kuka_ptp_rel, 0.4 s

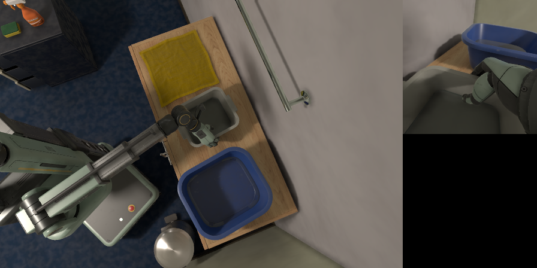R joints -78 91 133 121 -41 -74 113, 325 703 76, 14 43 -89, 94 -34 -2, 32, tips 15 22 124, 20 67 124, 4 72 125, -12 72 122. Torso joints 536. Camera 417 500 1335, -11 13 -99, 74 67 0

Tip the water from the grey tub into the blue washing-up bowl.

PTP_REL {A1 1.27, A2 0.71, A3 -1.3, A4 -1.2, A5 6.46, A6 0.79, A7 -0.76}
GRIP(34.2)
SET_index({index_x 0.7, index_y 2.7, index_z 0.1})
